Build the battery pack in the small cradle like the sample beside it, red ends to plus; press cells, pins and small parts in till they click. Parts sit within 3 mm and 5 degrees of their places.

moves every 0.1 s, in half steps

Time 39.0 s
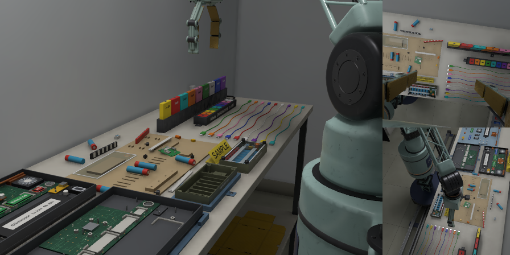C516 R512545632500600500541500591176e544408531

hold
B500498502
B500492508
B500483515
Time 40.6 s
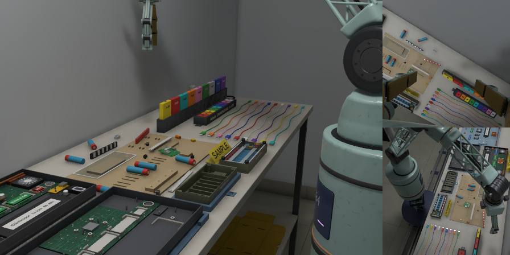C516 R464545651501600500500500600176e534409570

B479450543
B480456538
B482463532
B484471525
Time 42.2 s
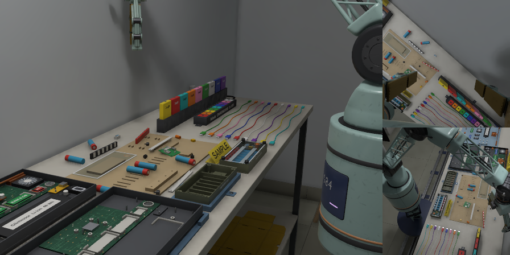C516 R452545651500600500484500599176e534408585

B496493506
B495492507
B495492508
B494492508
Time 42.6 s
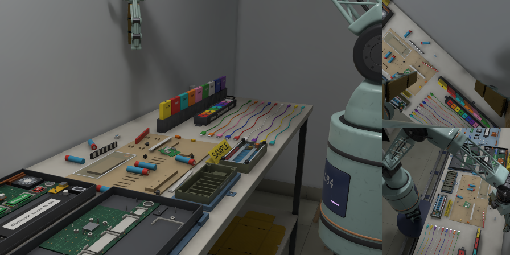C516 R451545652500600500482500598176e535408587

B494492508
B494491508
B494491508
B494491508
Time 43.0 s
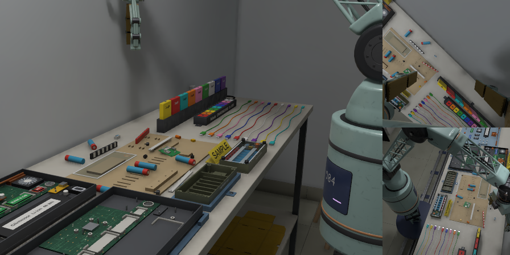C516 R449545652500600500480500598176e535408589

B494492508
B494492508
B494492508
B494493508
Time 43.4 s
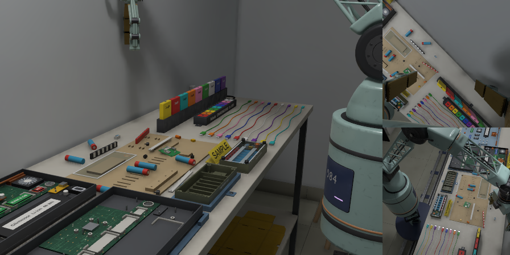C516 R448545651500600500477500597176e535408590

B495493507
B496493506
B495494506
B495495506
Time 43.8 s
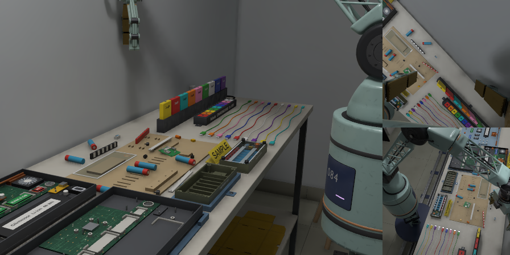C516 R448545651500600500475500597176e536408592

B496495505
B497496504
B497497503
B498497503
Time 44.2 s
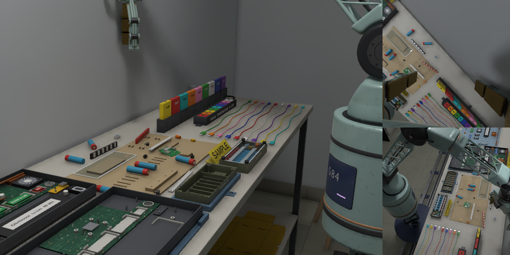C516 R447545650500600500474500597176e536408593

hold
B499499501
hold
hold
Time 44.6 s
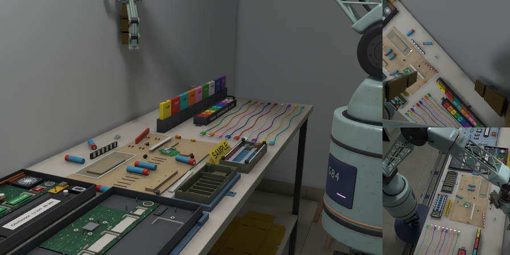C516 R447545650500600500474500596176e536408593

B499499501
B498498502
B498497503
B497497503
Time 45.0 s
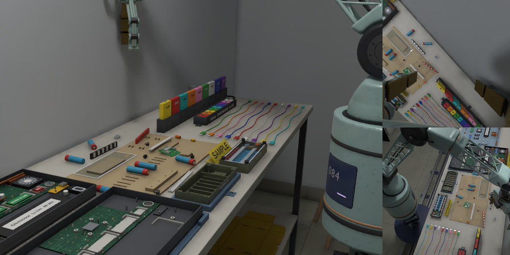C516 R446545650500600500473500596176e536408593

B497497504
B497496504
B497496504
B497496503
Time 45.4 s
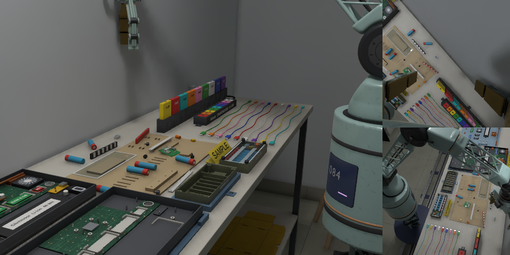C516 R446545650500600500472500596176e536408594

B497497503
B498498503
B499498502
B499498502
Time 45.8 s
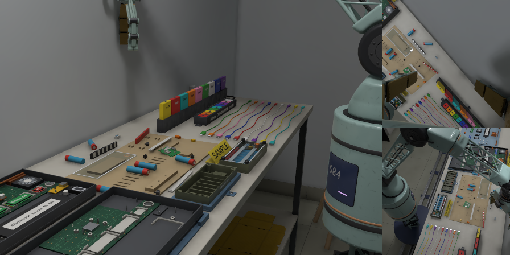C516 R446545650500600500471500596176e536408595

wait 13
R500500500500500500500
hold
hold
hold
hold
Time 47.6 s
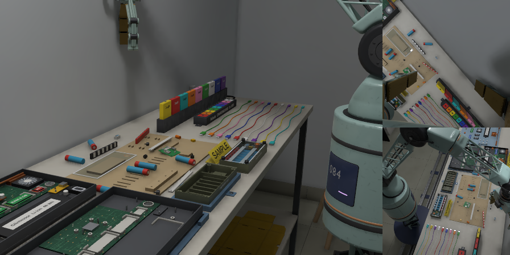C516 R446545650500600500471500596176e537408595

R503506497500520500460
R506512492500542500460
R507518487500560500460
R509520486500572500460
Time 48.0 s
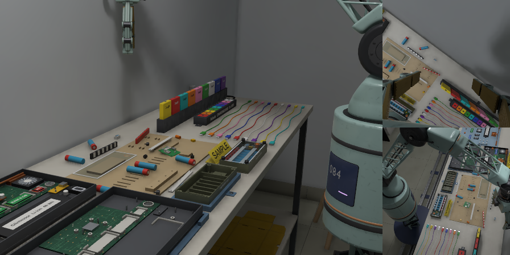C516 R447547648500600500500500600156e537408594

R509522486500578500460
R510522485500578500460
R510522485500578500460
R510522485500578500460
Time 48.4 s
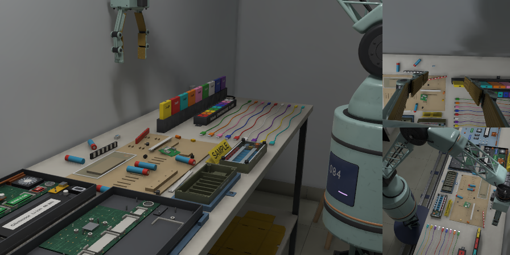C516 R449552645500600501558499582112e536407593

R509522486500576500460
R509522486499576501460
R510522485499578501460
R510522485499578499460
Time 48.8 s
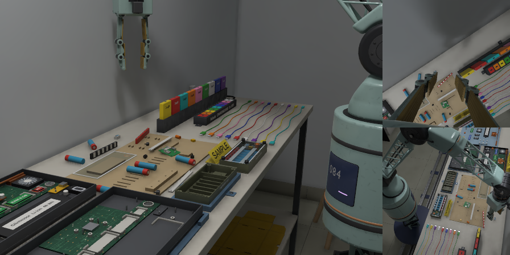C516 R451557642500600501594500535054e536407592

R510522485499578499462
R509524486500580500500
R511522486500578500500
R509522486500574500500
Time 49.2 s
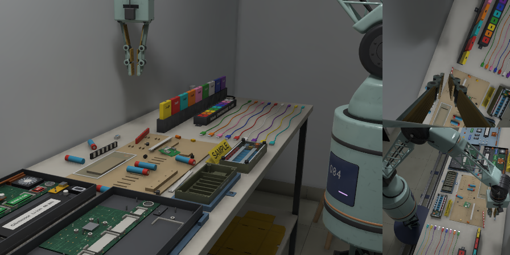C516 R453563638500600500597500475016e535408592

R507518490500560500500
R506512492500544500500
R501506496499524501500
R501500499
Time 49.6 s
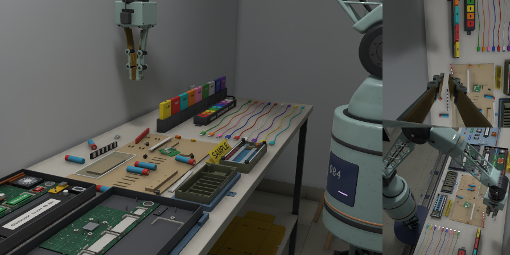C516 R454566636500600500582500443016e535408591

hold
R500500500
hold
B496495505
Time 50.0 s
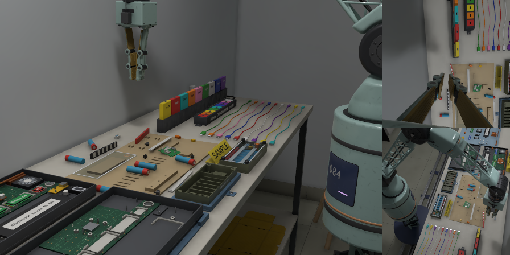C516 R454565636500600500582500443016e535408591

B488487514
B480478524
B473470532
B465464539
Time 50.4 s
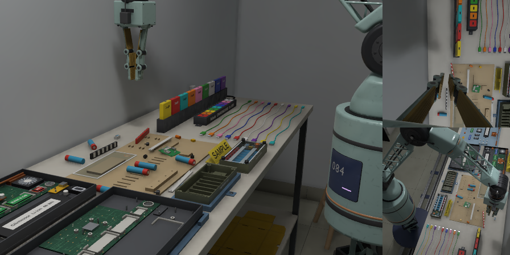C516 R453566635500600500586500449016e537407595

B459459545
B456457548
B453458550
B451461549
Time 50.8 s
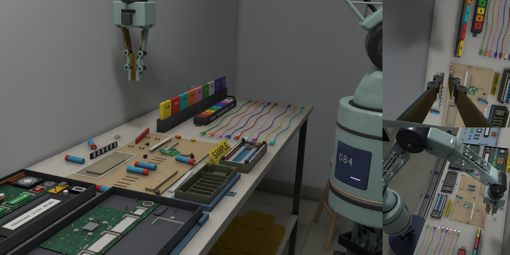C516 R454566631500600500592500462016e543408604

B453465546
B458471541
B463477535
B471483527
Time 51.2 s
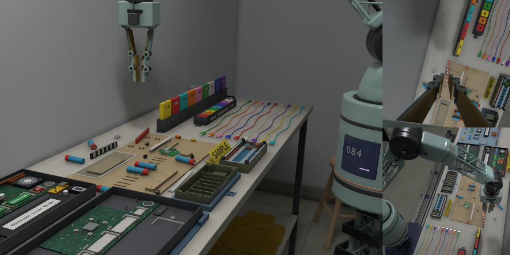C516 R459565627500600500597500474016e550408611

B481489518
B492495508
hold
hold
